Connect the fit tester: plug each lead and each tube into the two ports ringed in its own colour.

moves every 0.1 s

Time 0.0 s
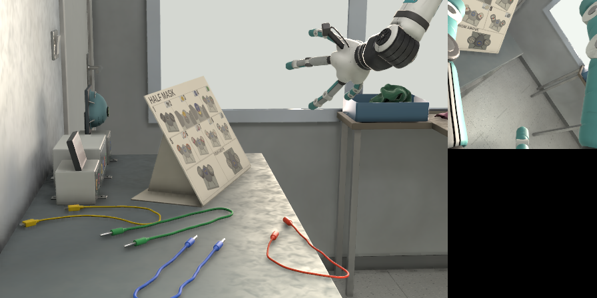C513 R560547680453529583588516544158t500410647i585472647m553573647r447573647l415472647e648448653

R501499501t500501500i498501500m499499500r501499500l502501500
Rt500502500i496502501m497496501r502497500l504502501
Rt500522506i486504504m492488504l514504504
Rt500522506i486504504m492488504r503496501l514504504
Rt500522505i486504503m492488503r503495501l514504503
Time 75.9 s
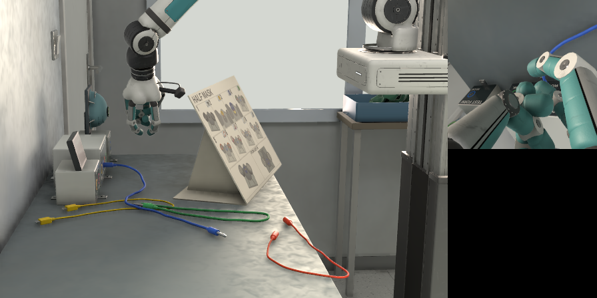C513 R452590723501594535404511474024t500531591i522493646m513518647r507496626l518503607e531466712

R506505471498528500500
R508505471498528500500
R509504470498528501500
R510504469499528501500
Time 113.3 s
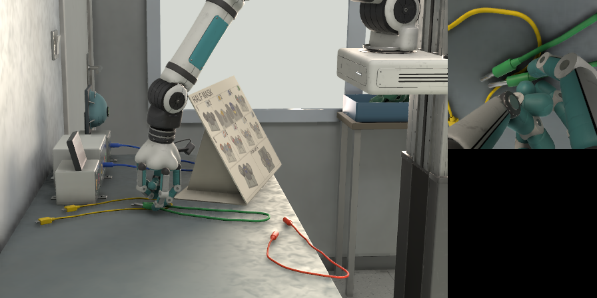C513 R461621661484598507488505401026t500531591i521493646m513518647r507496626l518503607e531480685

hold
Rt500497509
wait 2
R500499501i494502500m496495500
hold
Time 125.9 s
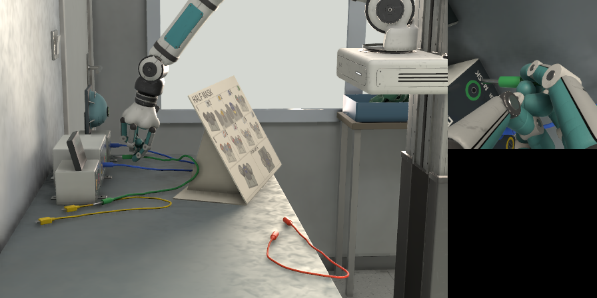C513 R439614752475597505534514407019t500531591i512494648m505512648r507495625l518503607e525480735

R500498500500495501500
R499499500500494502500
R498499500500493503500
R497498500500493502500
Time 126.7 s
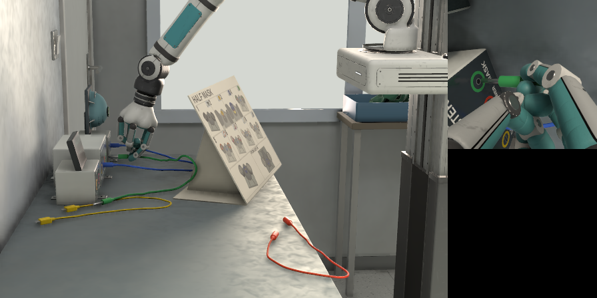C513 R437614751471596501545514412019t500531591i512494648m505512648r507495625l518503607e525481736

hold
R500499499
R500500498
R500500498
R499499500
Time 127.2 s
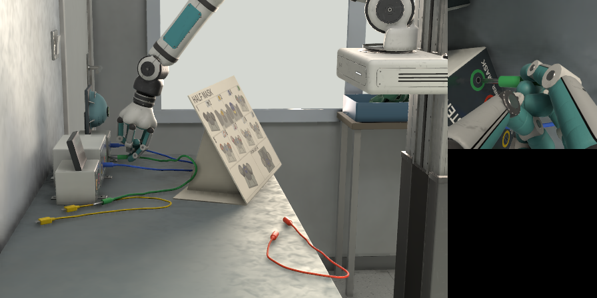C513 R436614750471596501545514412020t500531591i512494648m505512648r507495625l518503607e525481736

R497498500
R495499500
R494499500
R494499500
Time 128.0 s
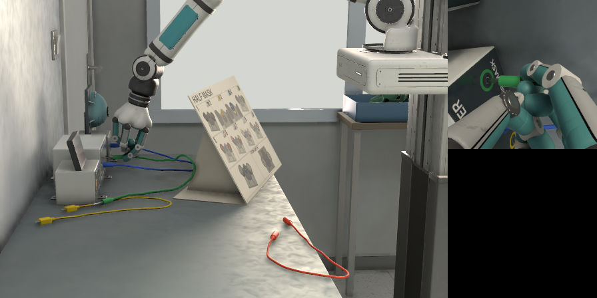C513 R433614750471596501545514412020t500531591i512494648m505512648r507495625l518503607e524483736

R498498502500500504500
R497497502499499507500
R496497501498499509500
R495498501498500509500
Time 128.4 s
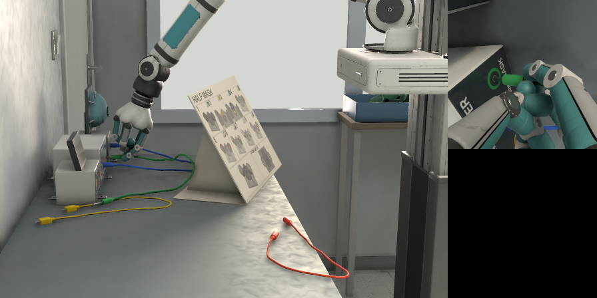C513 R432614751461592499544517412021t500531591i514495649m507513649r507495625l518503607e525482737

R494497501499500508500
R491495500
R488494500
R485493499
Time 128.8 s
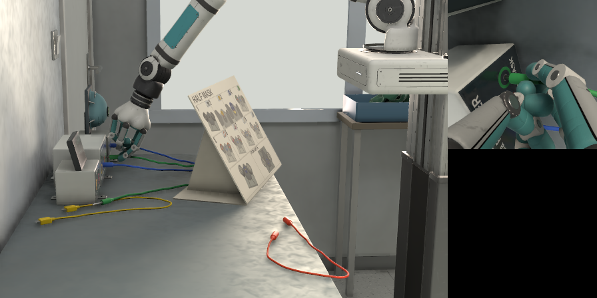C513 R428613751457590498543519412024t500531591i518498650m511516651r507495625l518503607e525482737

R484493499t500497509
R485495499i489501495m493489494
R487497499i487500495m490488493
Ri488501495m493488494r502491490l503505489
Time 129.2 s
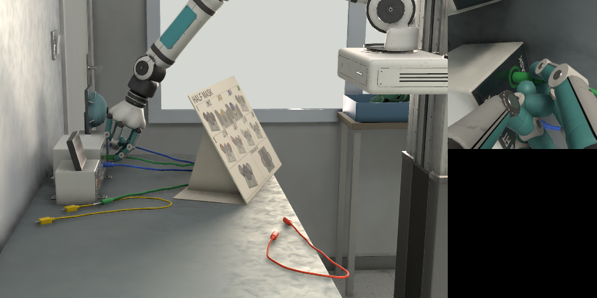C513 R426612750457590498543518412026t500532592i520498651m513517651r508495625l518503606e524485737

R492497500500500502500l503506489
Rl503505489
hold
hold
R495498500
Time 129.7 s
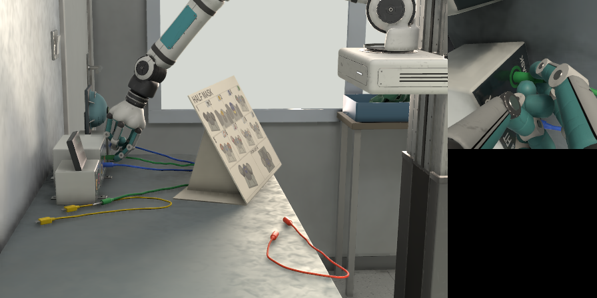C513 R425612750456590498543518412026t500532591i521499651m514517651r508496625l518504606e524485737

R498499501
R503500501
R507501501
R508500501i490502496m496489495l503504490
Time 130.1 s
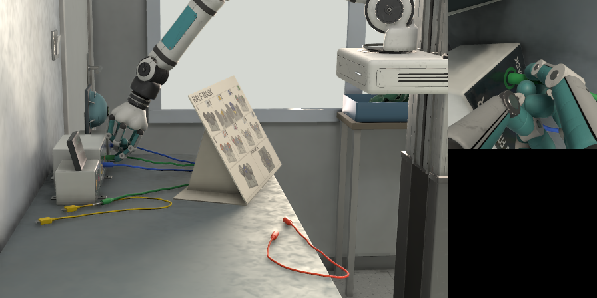C513 R427613750456590498543519412022t500532591i515496649m508514649r508495625l518503606e524484737

R508498501i494505497m500491497
Ri497506498m503492498
R505498501t500496509i499506499
Rm504493499
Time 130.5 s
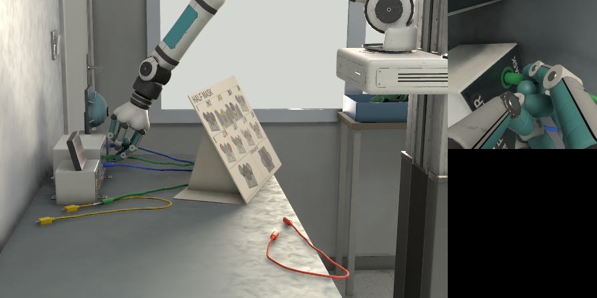C513 R428613750455589498543519412022t500531590i513496649m507514649r508495625l518503606e525482737

Ri499505499m504493498
Rt500497510i505498501m502502500
Rm503504500
Ri506498500m504505500
hold
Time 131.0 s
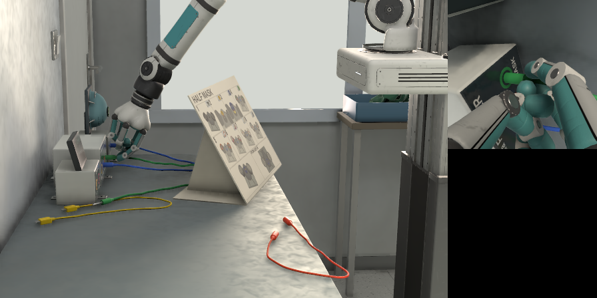C513 R429613751456590498543519412024t500532591i517495650m508517649r508495625l518503606e525482737

Rm503501500
Ri503499499m502499499
Rt500496509i503499499m502499499
Rm503500499
R501499500i501500499m502500499
Ri500500499m502500499
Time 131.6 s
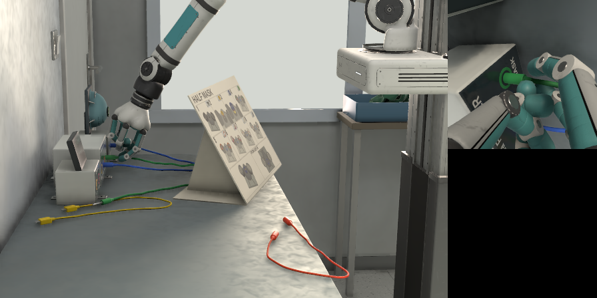C513 R429613751456590498543519412026t500531591i521493647m512519647r508495625l518503606e525482737

hold
Rm501499499
Rr502491490
R502498500
R503495500
R506490500t500497509
R509483498
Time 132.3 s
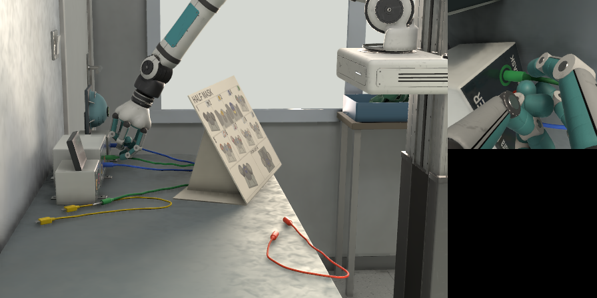C513 R429612750456590498543519412026t500531590i521493647m513518647r508495625l518503606e525480737

R512478492500499500500t500497510
R512479478500496499500
R510483464500494498500
R509487455500493497500
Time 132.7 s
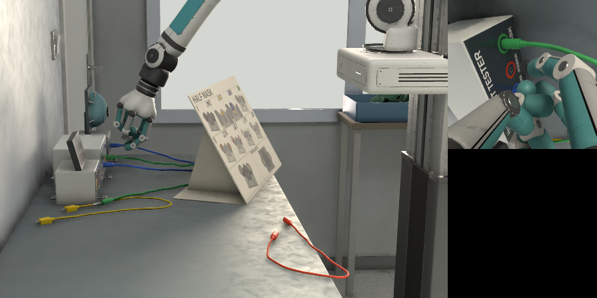C513 R434603742457590496547519414026t500531591i521493647m513518647r508495625l518503606e529471733

R508490451499492496500
R507493449499492496500
R507495449499492497500
R507498449500492497500
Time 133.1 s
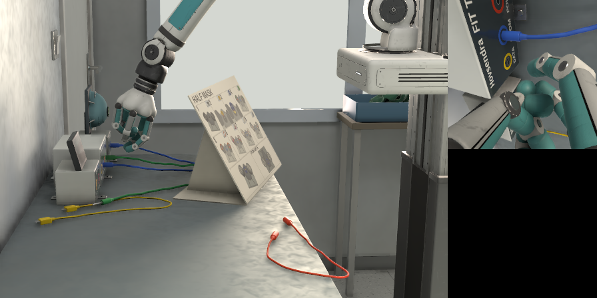C513 R437600720462592491558515420026t500531590i521493647m513518647r508495625l518503606e530467723

R508501449500492497500t500497509
R507505449499492497500
R507507450499492497500
R507509453500493497500
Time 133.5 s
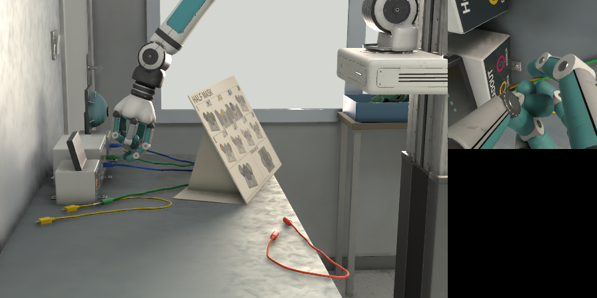C513 R440603697468594487567512427026t500532591i521493647m513518647r508495625l518503606e529469712

R506508456500493498500
R506507463500494498500
R505506472500495498500
R503504481499497499500t500497509
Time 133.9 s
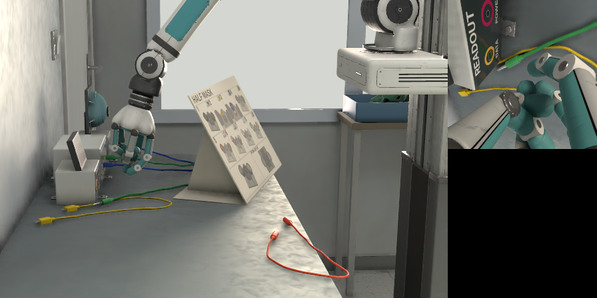C513 R442606681473595485574511434026t500531590i521493647m513518647r508495625l518503606e528472704

R502502488499498499500
R502500495t500496509
R501499499
Rt500496509
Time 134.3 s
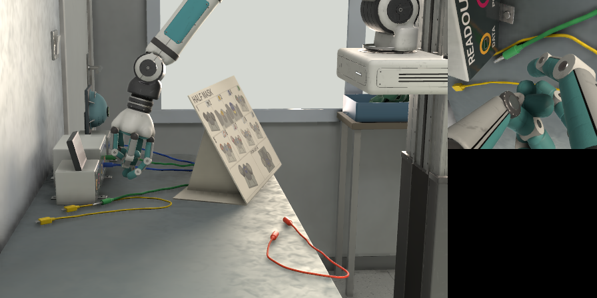C513 R442607677474595484575510435026t500531590i521493647m513518647r508495625l518503606e528474703

Rt500497510
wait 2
R501498502
R501498503
hold
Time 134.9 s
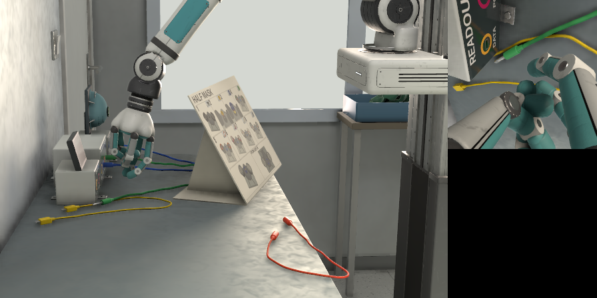C513 R442607677474595484575510435026t500531591i521493647m513518647r508495625l518503606e528473703

Rt500496509
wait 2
R502501504501499499500t500497510
R504504508502498498500
R507508513502497496500
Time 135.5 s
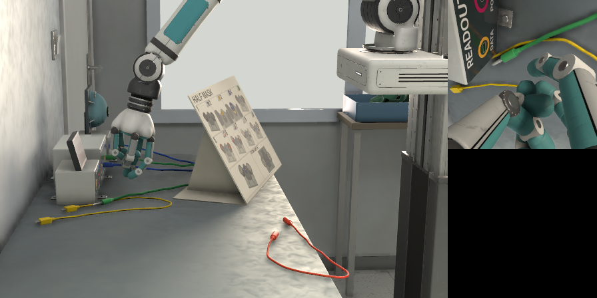C513 R443608679475596485576509436026t500531591i521493647m513518647r508495625l518503606e528474703

R510512517503495495500
R512515521504494494500
R512516522505494493500
R509515518504495495500t500496509
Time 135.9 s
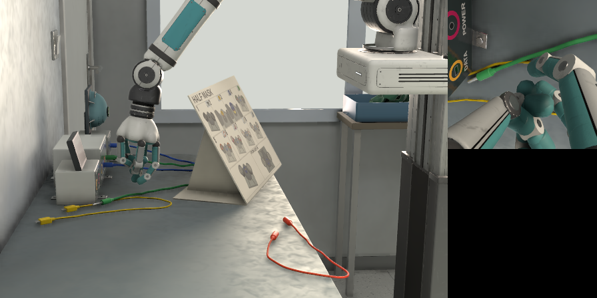C513 R447614687485598489582506443026t500531591i521493647m513518647r508495625l518503606e526478706

R507515512503497497500
R505513507502498498500
R503512504t500497510
R500509502
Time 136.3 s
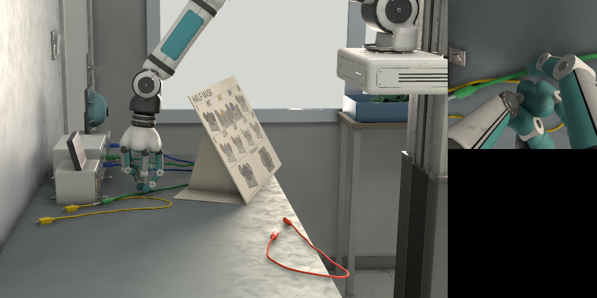C513 R449620690489599491584504446026t500531591i521493647m513518647r508495625l518503606e524482707

R500507502
R501504501
hold
Ri502499500m501501500
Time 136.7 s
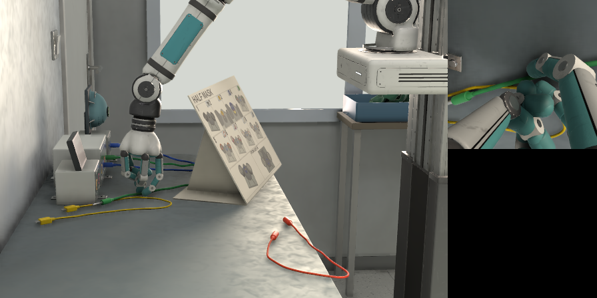C513 R449623691489599491584505446026t500532591i520493646m513517646r508495625l518503606e523484707

R501500501t500496509i503498500
Ri494501500m497495500
Ri493502500m496495500
hold
Ri499501500m499499501
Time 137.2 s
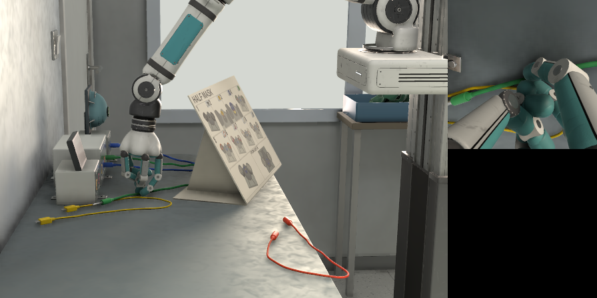C513 R449623691489599491584505446022t500531591i515495646m509513646r508495625l518503606e523484707

Ri502499502m500501502
Rt500497509i497501500m499498500
hold
hold
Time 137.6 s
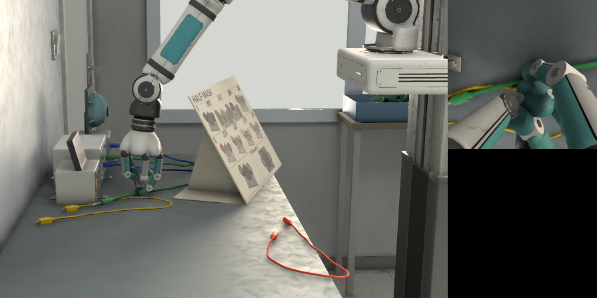C513 R449623691489599491584505446021t500531590i513495647m508512647r508495625l518503606e523484707

Rt500497509m499498500
hold
Rt500497509
Ri498501500m499498500
hold
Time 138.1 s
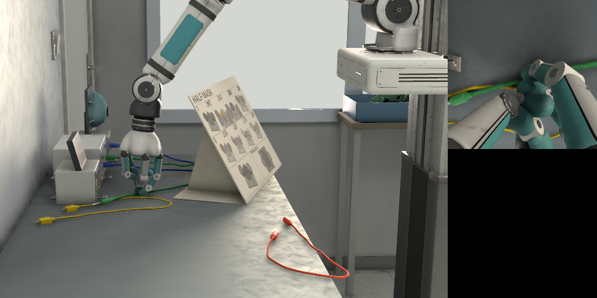C513 R449623691489599491584505446020t500531591i512495647m507511647r508495625l518503606e523484707

Ri497501499
R503500503500501500500
R506501505500502500500
R511501510501504499500i497502500
